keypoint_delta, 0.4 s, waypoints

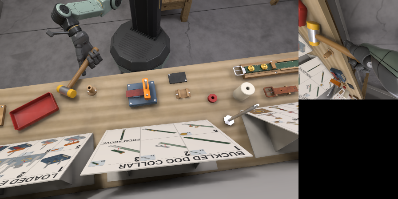R -245 670 414, 72 -11 -69, -1 99 -17, 0, tips 80 115 94, 29 52 92, 7 48 80, -15 48 79. Base. Camera 708, -1 94 34, 100 1 0

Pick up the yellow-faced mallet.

R502462494505507504503507503t499500501i500499497m500501496r500500496 B500500500
